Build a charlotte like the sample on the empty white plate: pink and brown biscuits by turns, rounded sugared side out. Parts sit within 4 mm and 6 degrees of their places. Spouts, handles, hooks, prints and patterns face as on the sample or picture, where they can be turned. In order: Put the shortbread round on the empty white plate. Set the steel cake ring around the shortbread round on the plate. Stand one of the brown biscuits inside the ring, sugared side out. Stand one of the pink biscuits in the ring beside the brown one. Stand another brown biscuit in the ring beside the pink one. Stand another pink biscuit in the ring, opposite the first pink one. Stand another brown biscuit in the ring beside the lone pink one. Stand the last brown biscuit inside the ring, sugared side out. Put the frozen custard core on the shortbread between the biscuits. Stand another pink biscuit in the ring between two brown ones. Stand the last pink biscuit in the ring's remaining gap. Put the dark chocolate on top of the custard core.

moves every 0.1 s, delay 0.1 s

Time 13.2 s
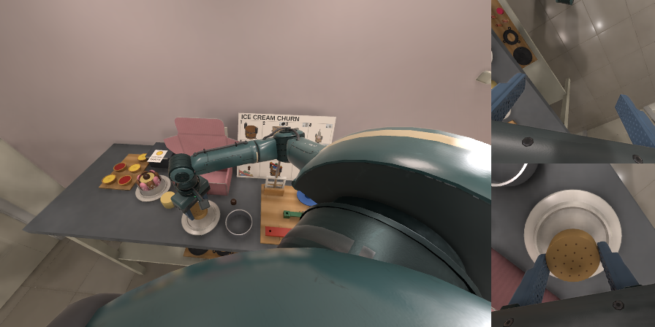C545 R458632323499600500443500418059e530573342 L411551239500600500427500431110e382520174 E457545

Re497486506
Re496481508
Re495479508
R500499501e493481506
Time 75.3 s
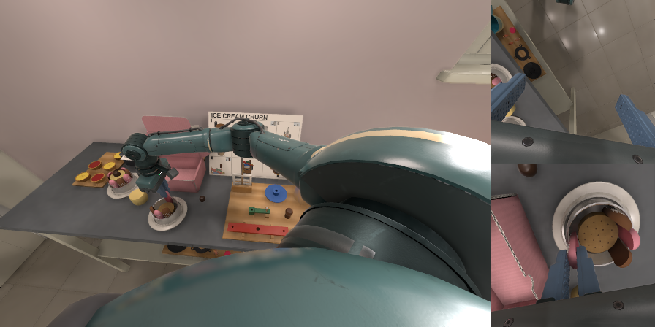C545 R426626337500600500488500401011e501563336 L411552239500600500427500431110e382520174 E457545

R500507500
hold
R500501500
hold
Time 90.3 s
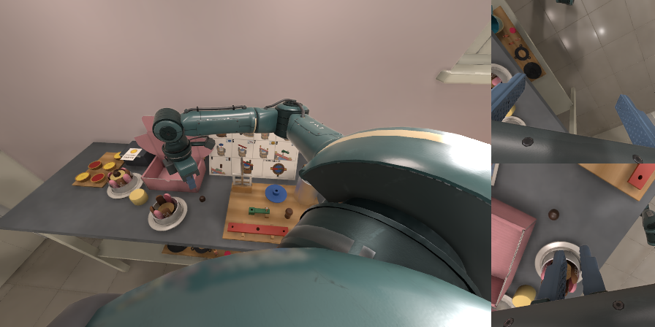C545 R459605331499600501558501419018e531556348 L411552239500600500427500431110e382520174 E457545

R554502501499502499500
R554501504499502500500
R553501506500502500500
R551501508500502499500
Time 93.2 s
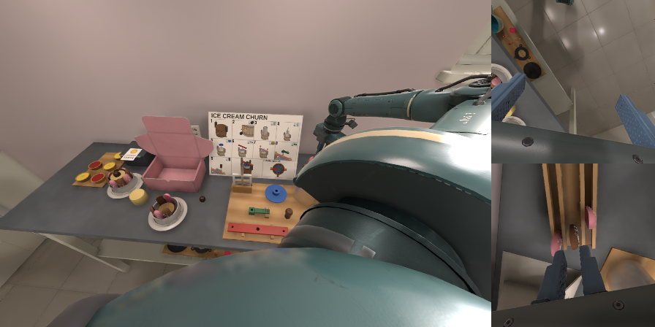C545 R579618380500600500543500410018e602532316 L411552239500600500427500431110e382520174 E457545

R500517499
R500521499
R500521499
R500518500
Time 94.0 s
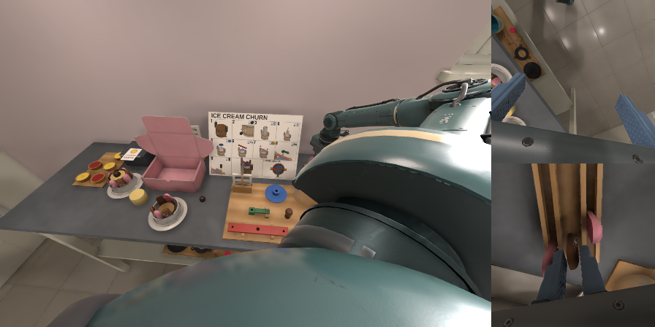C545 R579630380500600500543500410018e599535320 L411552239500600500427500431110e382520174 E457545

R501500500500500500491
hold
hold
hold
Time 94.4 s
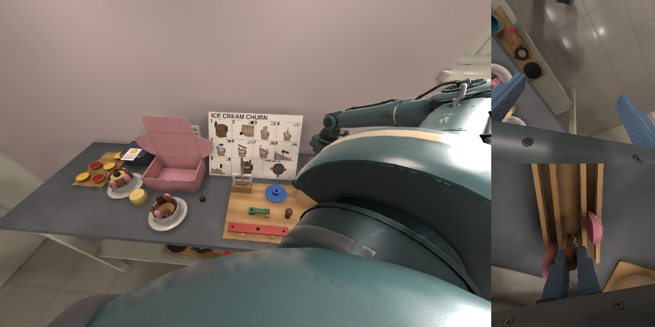C545 R579630380500600500543500410011e599535320 L411552239500600500427500431110e382520174 E457545

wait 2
R500496500
R500489500
R499475500e508498489
R496460499500499500500e510495485
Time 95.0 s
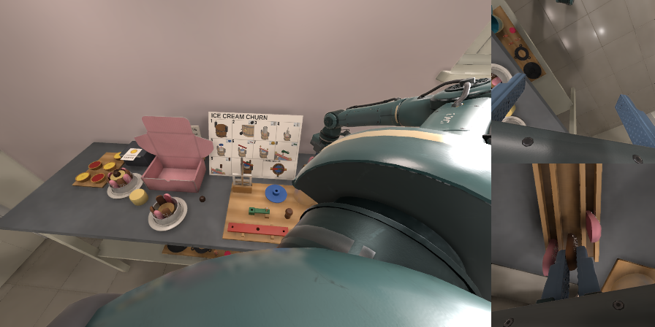C545 R579628380500600500543500410011e599534319 L411552239500600500427500431110e382520174 E457545

R490448493500496500500
R481444487500492500500
R469453481499488501500
R460466476499485500500
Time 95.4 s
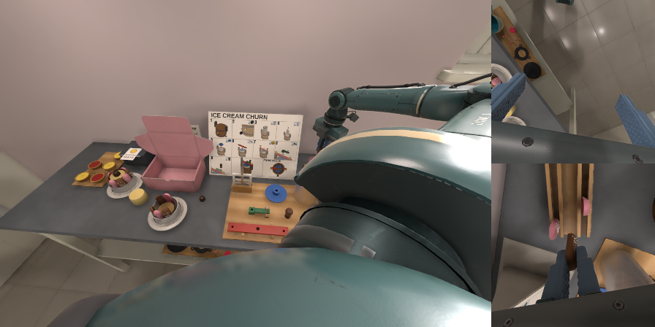C545 R574607377500600501549500413011e604530311 L411552239500600500427500431110e382520174 E457545

R455482474500483500500
R453494473500483500500
R453500473499483500500
R453501475499482501500
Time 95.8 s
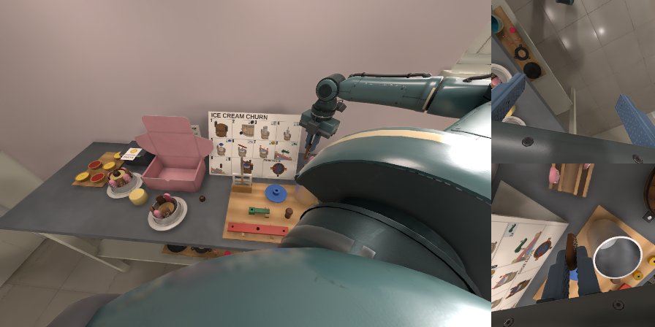C545 R556597366501600501568500427011e605529310 L411552239500600500427500431110e382520174 E457545

R453500476499482501500
R452500476500482500500
R451500478500483500500
R451501479499483500500
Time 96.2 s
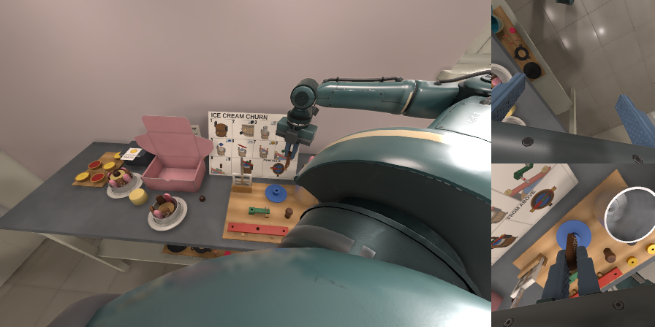C545 R535597355500600501586500448011e600532318 L411552239500600500427500431110e382520174 E457545

R451501481499483500500
R450500482500482501500
R450500483500482501500e461519531
R450500485500483500500e454516530
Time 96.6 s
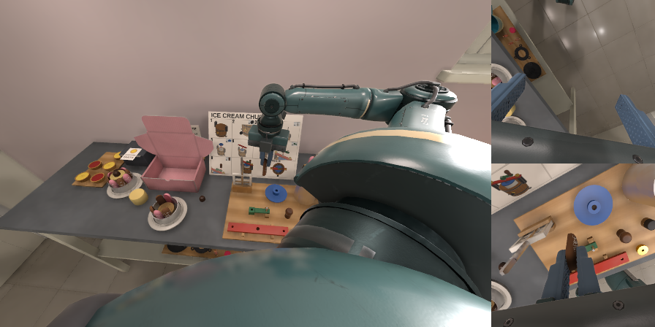C545 R513597346500600500596500473011e587541332 L411552239500600500427500431110e382520174 E457545

R450500487500483500500e450515527
R449501488500483500500e448515523
R449500489500483500500e447514518
R448500490499482500500
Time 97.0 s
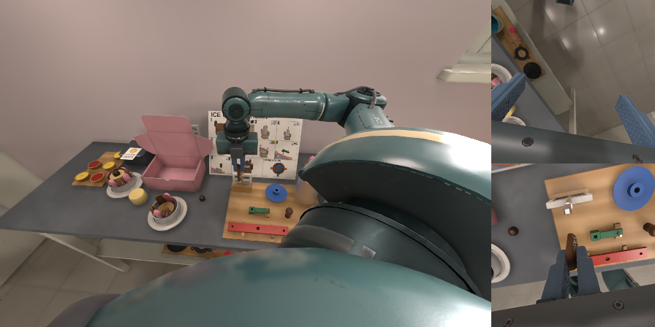C545 R491597340501600500600499499011e565548344 L411551239500600500427500431110e382520174 E457545

R448500491500482501500
R447501492500483501500
R447505494500483500500
R447511495500482500500
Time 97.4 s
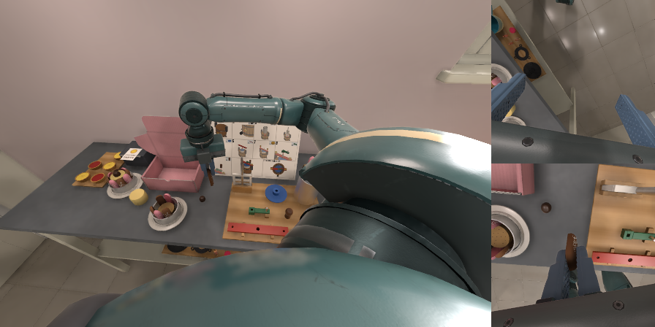C545 R468598336500600500597500526011e541553349 L411552239500600500427500431110e382520174 E457545

R446521495500482501500
R448529496500483501500
R454525497500485501500
R462515498500488501500
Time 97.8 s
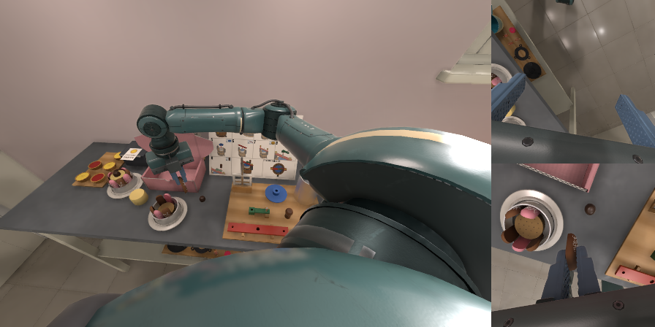C545 R445606334501600500586500551011e518557345 L411552239500600500427500431110e382520174 E457545

R475507499500492501500
R488503500501496501500
R496500501
hold
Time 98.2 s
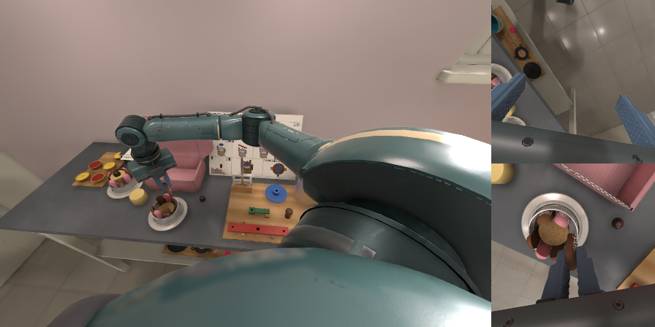C545 R433610333500600500579500562011e507558341 L411552239500600500427500431110e382520174 E457545

hold
hold
R500506500
R500513499
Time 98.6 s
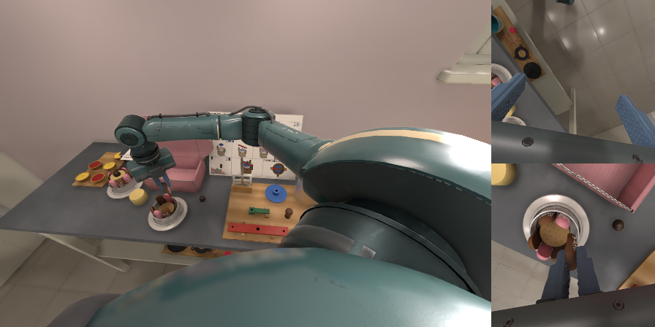C545 R432610333500600501579500562011e507558341 L411552239500600500427500431110e382520174 E457545

R501520499
R501525500
R500525500
R500522500
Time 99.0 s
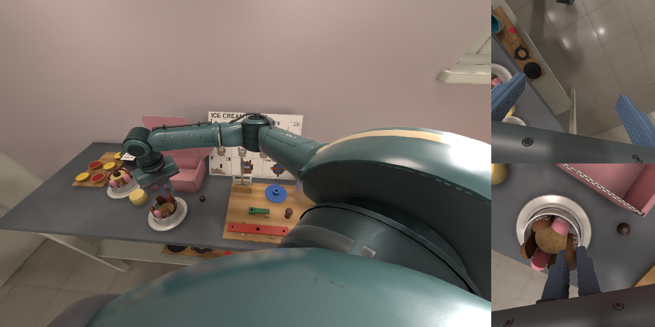C545 R433620333500600500579500562011e507562340 L411552239500600500427500431110e382520174 E457545

R500519500
R500516500500500500500
R500513500e498502499
R500510500
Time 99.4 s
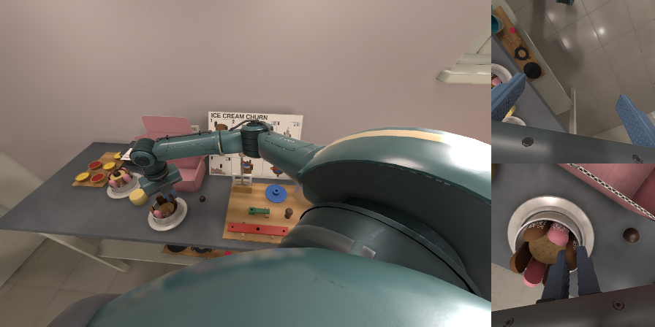C545 R433627333500600500579500562011e507565339 L411552239500600500427500431110e382520174 E457545

R500506500
R500504500
hold
hold
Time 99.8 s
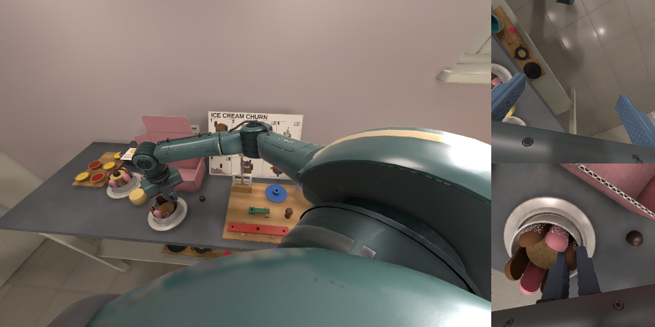C545 R433630333500600500579500562011e507566339 L411552239500600500427500431110e382520174 E457545

hold
hold
R500500500500500500507
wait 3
R500497500
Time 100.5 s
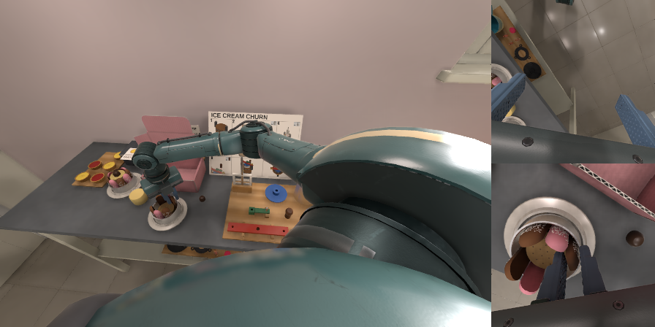C545 R433630333500600500579500562018e507566339 L411552239500600500427500431110e382520174 E457545

R500490500
R497482501500503500500
R489475504500511500500
R479474509500520500540
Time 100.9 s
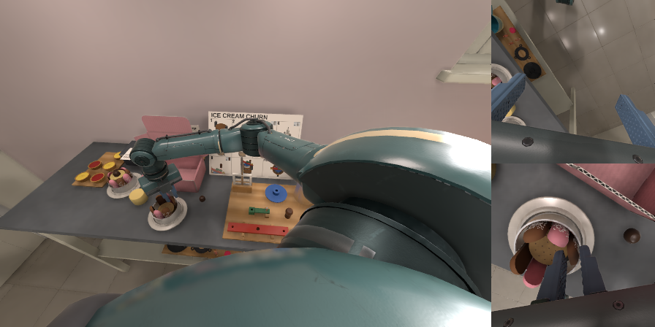C545 R432626333500600500580500560018e507564339 L411552239500600500427500431110e382520174 E457545

R469485513500529499540
R467495513500531500540
R478500509500523500538
R488500505500513500500
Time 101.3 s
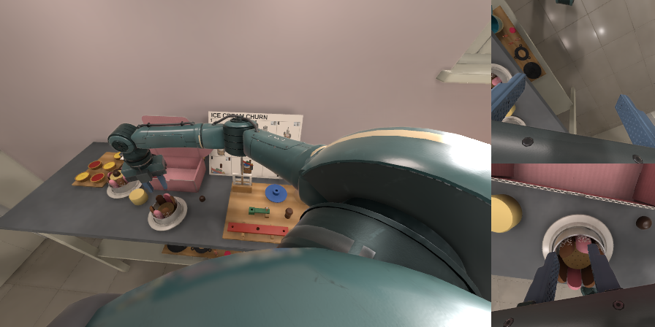C545 R420618338500600500597500526040e495560334 L411552239500600500427500431110e382520174 E457545

hold
hold
hold
hold
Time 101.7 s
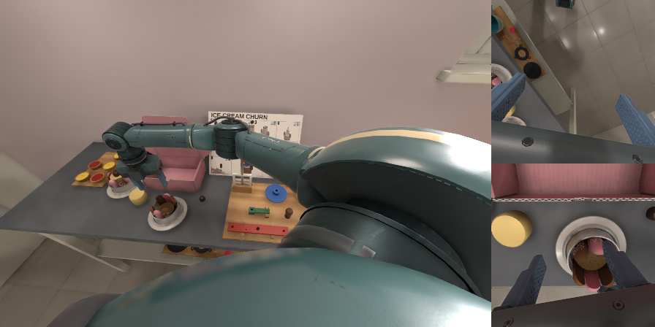C545 R417618339500600500599500514069e491560331 L411552239500600500427500431110e382520174 E457545

B505504500
B513511500
B523519501
B530525501
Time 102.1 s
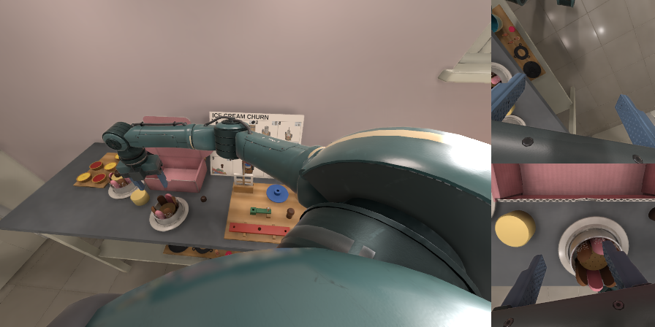C545 R417618339500600500599500515069e491560332 L411551239500600500427500431110e381520174 E457545

B533528501
B531526501
R500500500 B525521500
B515513500
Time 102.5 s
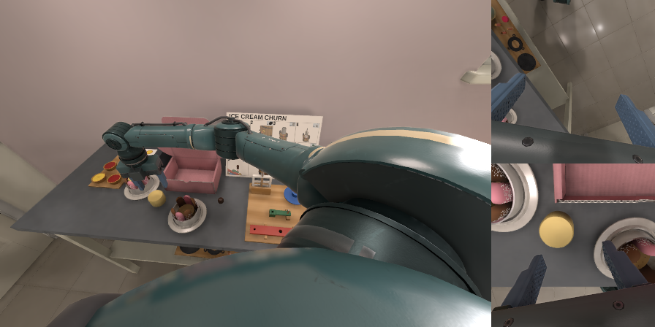C545 R417619339501600500599500515069e492560331 L411552239500600500427500431110e382520174 E457545

hold
hold
hold
hold
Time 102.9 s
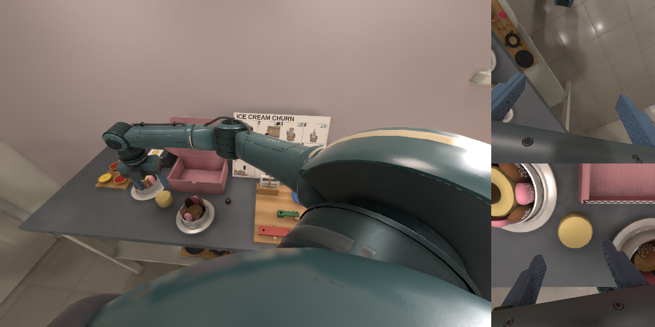C545 R417618339501600500599500515069e491560331 L411552239500600500427500431110e382520174 E457545

hold
hold
hold
R501503502500501500500
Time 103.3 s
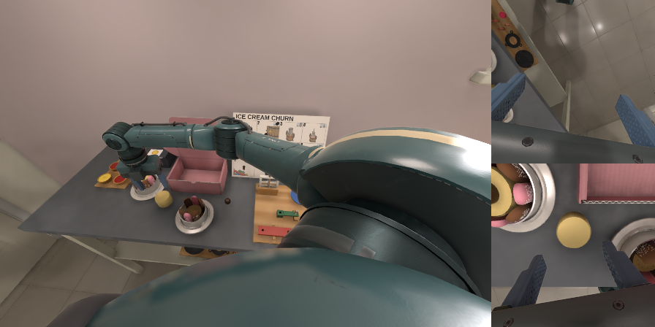C545 R417618339500600500599500515069e492560331 L411552239500600500427500431110e382520174 E457545

R501508503
R501515503
R500520501
R500517500
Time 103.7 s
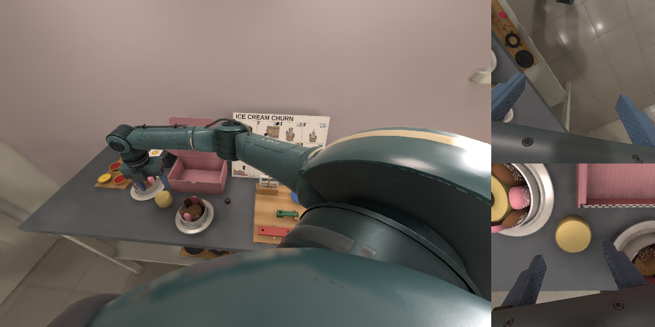C545 R418622340500600500599500514069e491561331 L411552239500600500427500431110e382520174 E457545

R500510500
R500504500
R500502500
hold
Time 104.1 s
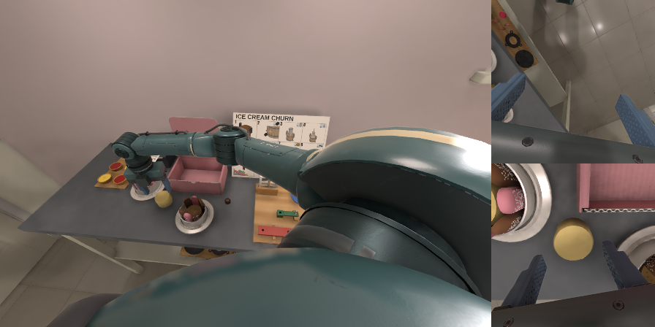C545 R418627340500600500599500514069e491563329 L411552239500600500427500431110e382520174 E457545

hold
R500504500
R501508500500501501500
R501514500
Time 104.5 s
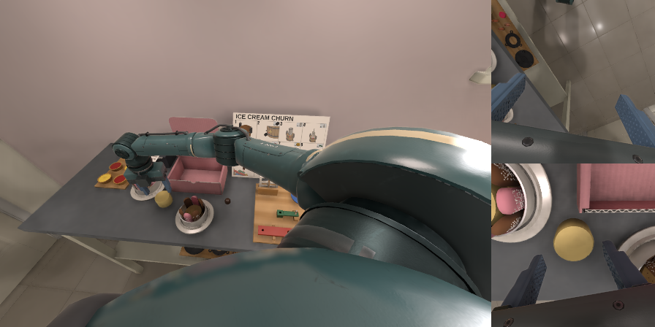C545 R417628340500600500599500514069e491564329 L411552239500600500427500431110e382520174 E457545

R500517500501500500500
R500516500
R500514499
R500510500
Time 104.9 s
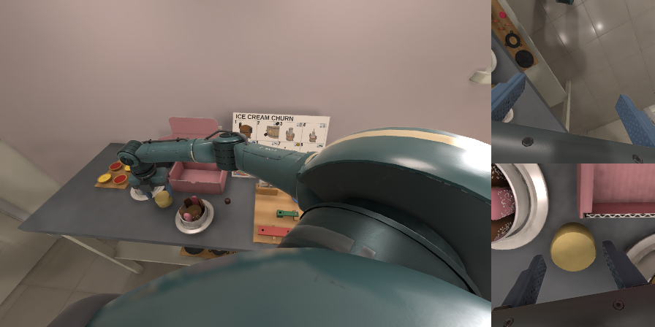C545 R418634340500600500599500513069e491567328 L411552239500600500427500431110e382520174 E457545

R499505501
hold
hold
R500500499500500500481
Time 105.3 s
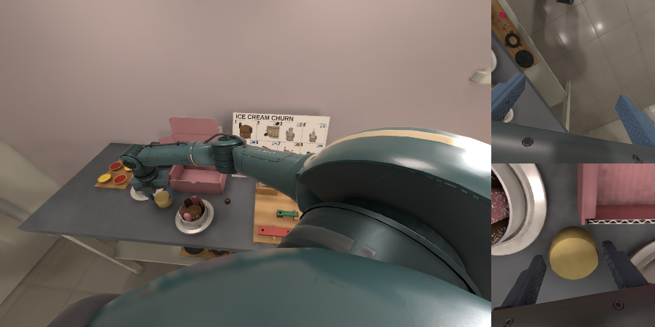C545 R418637340500600501599500513069e490568326 L411552239500600500427500431110e382520174 E457545

hold
hold
hold
hold
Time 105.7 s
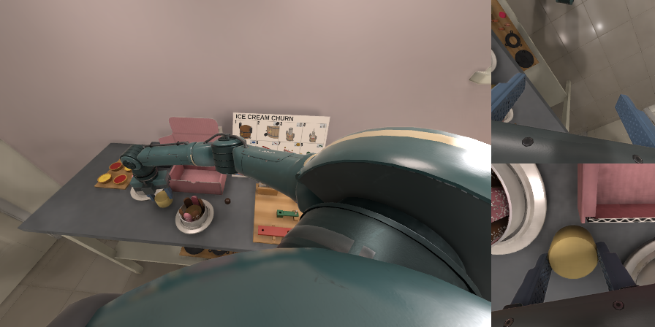C545 R418637340500600501599500513054e490568326 L411552239500600500427500431110e382520174 E457545

hold
R500496500
R501489500
R501475500
R503462499499501500500
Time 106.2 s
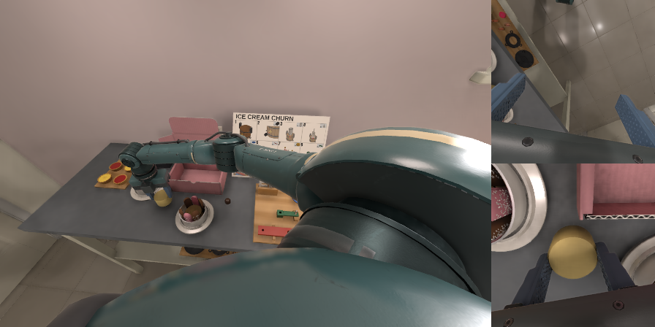C545 R418634340500600501599500513054e491567327 L411552239500600500427500431110e382520174 E457545

R512456494499503500500e517484520
R522458490500505500500e526485524
R533471485500507500500
R540484481499509500500
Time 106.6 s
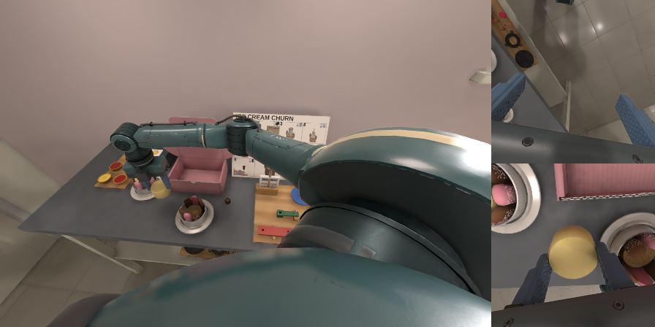C545 R425616337499600501600501508054e498561336 L411552239500600500427500431110e382520174 E457545

R545494479499510499500
R545499479500510499500
R539501481500508499500
R531501484499507499500
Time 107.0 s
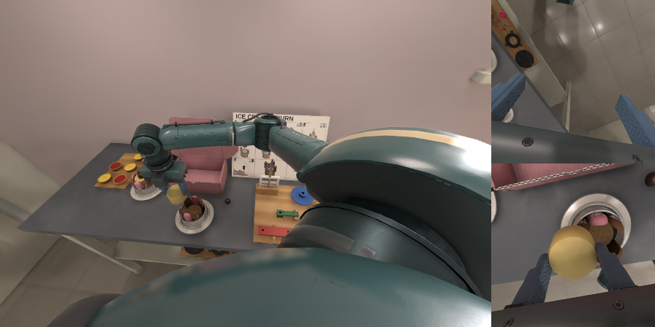C545 R444613328499600501600501494054e515563343 L411552239500600500427500431110e382520174 E457545

R520501490499505500500
R510501495
R504501498
hold
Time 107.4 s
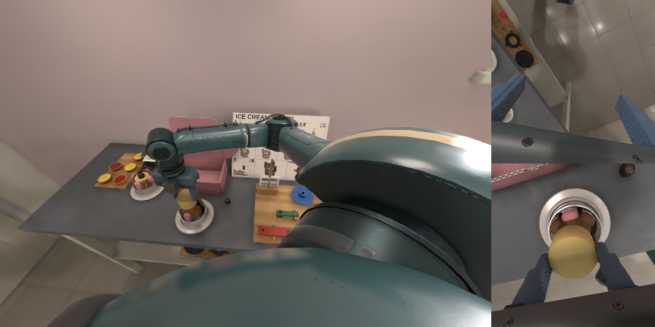C545 R451614324499600500599501488054e523565344 L411552239500600500427500431110e382520174 E457545

hold
hold
R500504500
R501509500
R501515499
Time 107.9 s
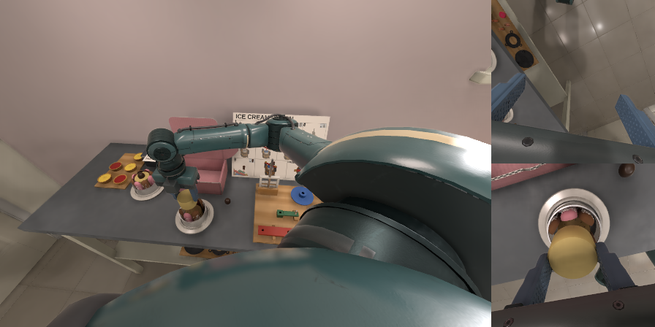C545 R451614324499600500599500488054e524565344 L411552239500600500427500431110e382520174 E457545

R501519500
R501520500
R500519500
R500517500
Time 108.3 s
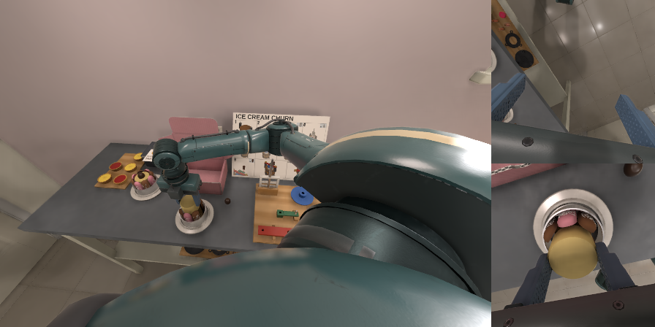C545 R452622324500600500599500488054e525568343 L411552239500600500427500431110e382520174 E457545

R500513500
R501508500
R500505500
hold
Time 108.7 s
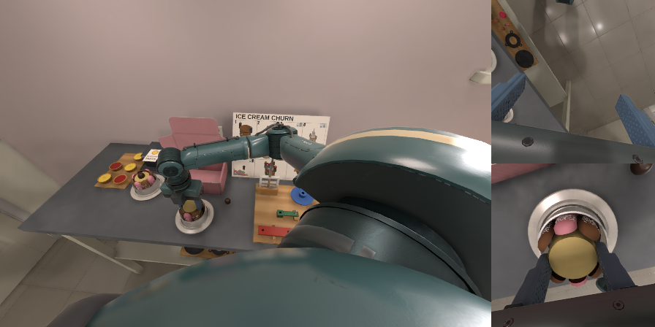C545 R452628324499600500599501488054e525571342 L411552239500600500427500431110e382520174 E457545

hold
hold
R500500500500501499510
R500500500500501499508
R500500500500500500500
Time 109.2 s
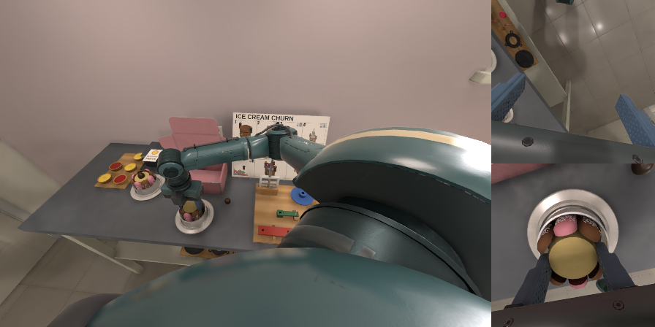C545 R452629324500600500599500487056e524571342 L411552239500600500427500431110e382520174 E457545

hold
R500498500
R500494500
R501484500
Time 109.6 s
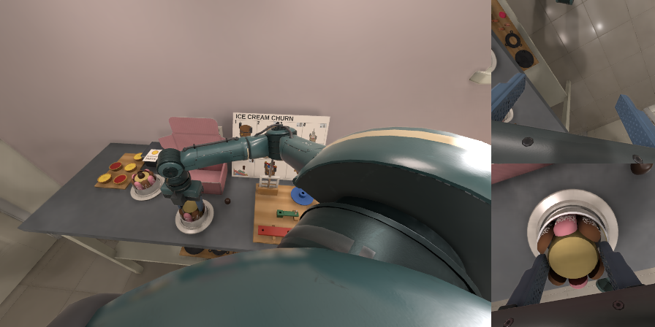C545 R452628324500600500599500487062e524571342 L411552239500600500427500431110e382520174 E457545

R503468500
R509457501500502500460
R520455501500504500460
R533462502500507500464e529480510
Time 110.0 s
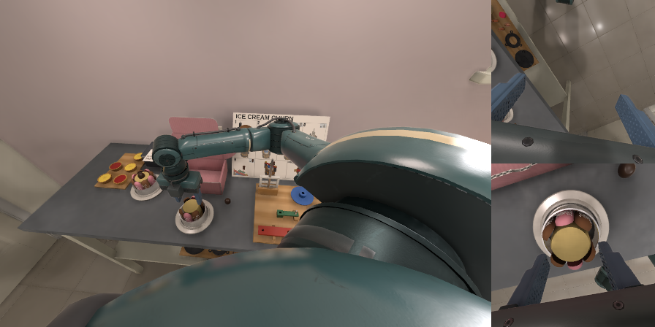C545 R454616324500600500599500486056e526566344 L411552239500600500427500431110e382520174 E457545

R544478503500509500500
R551492504500510499500
R554498504499510499500
R554500505499510500500
